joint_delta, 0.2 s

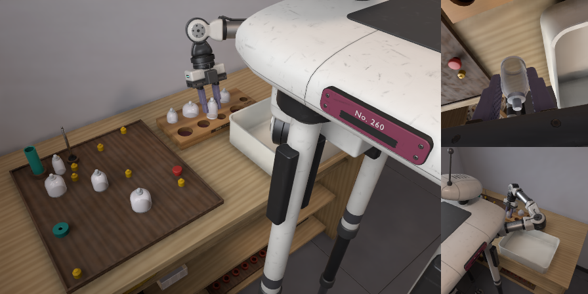R joints 63 100 -81 122 122 -100 68, 563 3 923, -35 4 -93, -11 -99 -1, 33. Torso joints 564. Base. Camera -169 538 1528, 60 -47 -64, -61 -79 1

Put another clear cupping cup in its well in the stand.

R525526464428494508441490 B500500500
